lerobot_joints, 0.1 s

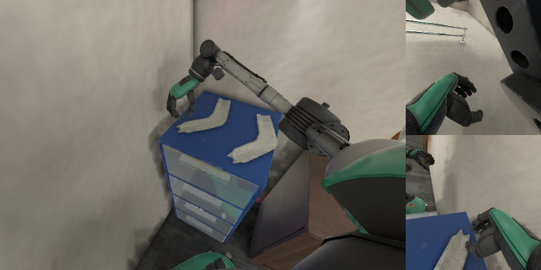R joints 66 37 -46 71 93 -89 -58, 553 -178 283, -9 1 -100, 10 99 0, 25, tips 14 27 125, 21 67 126, 4 67 126, -12 68 122, -28 70 109. L joints -55 13 -5 101 4 69 -1, 199 194 121, 93 -18 -31, -31 5 -95, 42, tips 15 -18 124, 21 -75 125, 4 -76 125, -12 -76 122, -27 -78 109. Torso joints 267. Base. Head -25 41. Camera 120 -35 656, 61 -32 -72, -42 -91 4
{"right_j1.pos": 65.7, "right_j2.pos": 36.6, "right_j3.pos": -46.1, "right_j4.pos": 70.7, "right_j5.pos": 93.3, "right_j6.pos": -88.7, "right_j7.pos": -57.5, "right_grip.pos": 26, "right_thumb_x.pos": 14.5, "right_thumb_y.pos": 26.6, "right_thumb_z.pos": 124.5, "right_index_x.pos": 21.0, "right_index_y.pos": 66.8, "right_index_z.pos": 125.5, "right_middle_x.pos": 4.0, "right_middle_y.pos": 67.2, "right_middle_z.pos": 125.6, "right_ring_x.pos": -12.5, "right_ring_y.pos": 68.2, "right_ring_z.pos": 121.8, "right_little_x.pos": -27.6, "right_little_y.pos": 70.2, "right_little_z.pos": 109.3, "left_j1.pos": -54.7, "left_j2.pos": 13.0, "left_j3.pos": -5.3, "left_j4.pos": 100.6, "left_j5.pos": 4.1, "left_j6.pos": 69.5, "left_j7.pos": -0.6, "left_grip.pos": 44, "left_thumb_x.pos": 14.6, "left_thumb_y.pos": -18.1, "left_thumb_z.pos": 124.4, "left_index_x.pos": 21.0, "left_index_y.pos": -75.1, "left_index_z.pos": 125.2, "left_middle_x.pos": 4.1, "left_middle_y.pos": -75.6, "left_middle_z.pos": 124.9, "left_ring_x.pos": -12.4, "left_ring_y.pos": -76.1, "left_ring_z.pos": 121.7, "left_little_x.pos": -27.3, "left_little_y.pos": -78.0, "left_little_z.pos": 109.1, "t1.pos": 266.5, "forward.pos": 0.0, "left.pos": 0.0, "turn_left.pos": 0.0, "pan.pos": -25.2, "tilt.pos": 41.2}

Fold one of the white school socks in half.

{"right_j1.pos": 66.1, "right_j2.pos": 36.2, "right_j3.pos": -46.2, "right_j4.pos": 69.8, "right_j5.pos": 93.1, "right_j6.pos": -88.6, "right_j7.pos": -58.3, "right_grip.pos": 27, "right_thumb_x.pos": 14.6, "right_thumb_y.pos": 26.3, "right_thumb_z.pos": 124.6, "right_index_x.pos": 21.0, "right_index_y.pos": 67.0, "right_index_z.pos": 125.6, "right_middle_x.pos": 4.1, "right_middle_y.pos": 67.6, "right_middle_z.pos": 125.7, "right_ring_x.pos": -12.5, "right_ring_y.pos": 68.1, "right_ring_z.pos": 121.8, "right_little_x.pos": -27.5, "right_little_y.pos": 70.2, "right_little_z.pos": 109.3, "left_j1.pos": -54.6, "left_j2.pos": 13.0, "left_j3.pos": -5.3, "left_j4.pos": 100.6, "left_j5.pos": 4.1, "left_j6.pos": 69.5, "left_j7.pos": -0.6, "left_grip.pos": 44, "left_thumb_x.pos": 14.6, "left_thumb_y.pos": -17.9, "left_thumb_z.pos": 124.4, "left_index_x.pos": 21.0, "left_index_y.pos": -74.9, "left_index_z.pos": 125.2, "left_middle_x.pos": 4.1, "left_middle_y.pos": -75.8, "left_middle_z.pos": 124.9, "left_ring_x.pos": -12.5, "left_ring_y.pos": -76.0, "left_ring_z.pos": 121.7, "left_little_x.pos": -27.0, "left_little_y.pos": -77.9, "left_little_z.pos": 109.4, "t1.pos": 266.5, "forward.pos": 0.0, "left.pos": 0.0, "turn_left.pos": 0.0, "pan.pos": -25.1, "tilt.pos": 41.2}
